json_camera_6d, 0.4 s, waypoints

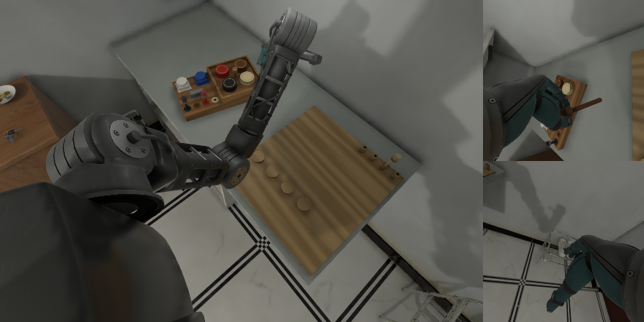R 342 646 322, 0 44 90, 95 -28 14, 96, tips 15 -12 123, 21 106 124, 4 106 125, -13 107 122. L 71 -263 680, -33 50 80, -8 83 -55, 19, tips 15 -27 125, 24 -60 126, 6 -61 125, -10 -43 55. Base. Head 72 64. Camera 1501, 0 -44 -90
{"right": {"position": [0.342, 0.646, 0.322], "rotation": [-0.311, -0.855, 0.416, 0.950, -0.280, 0.136], "gripper": 0.096, "thumb": [0.015, -0.012, 0.123], "index": [0.021, 0.106, 0.124], "middle": [0.004, 0.106, 0.125], "ring": [-0.013, 0.107, 0.122]}, "left": {"position": [0.071, -0.263, 0.680], "rotation": [0.939, 0.248, 0.237, -0.080, 0.830, -0.552], "gripper": 0.019, "thumb": [0.015, -0.027, 0.125], "index": [0.024, -0.060, 0.126], "middle": [0.006, -0.061, 0.125], "ring": [-0.010, -0.043, 0.055]}, "base": [0.000, 0.000, 0.000], "head": [1.255, 1.117]}

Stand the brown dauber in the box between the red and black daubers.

{"right": {"position": [0.341, 0.646, 0.322], "rotation": [-0.311, -0.854, 0.416, 0.950, -0.280, 0.136], "gripper": 0.096, "thumb": [0.015, -0.012, 0.123], "index": [0.021, 0.106, 0.124], "middle": [0.004, 0.106, 0.125], "ring": [-0.013, 0.107, 0.122]}, "left": {"position": [-0.046, -0.304, 0.711], "rotation": [0.719, 0.384, 0.580, 0.045, 0.807, -0.589], "gripper": 0.004, "thumb": [0.017, -0.037, 0.122], "index": [0.023, -0.053, 0.124], "middle": [0.006, -0.058, 0.124], "ring": [-0.010, -0.042, 0.056]}, "base": [0.000, 0.000, 0.000], "head": [1.253, 1.117]}
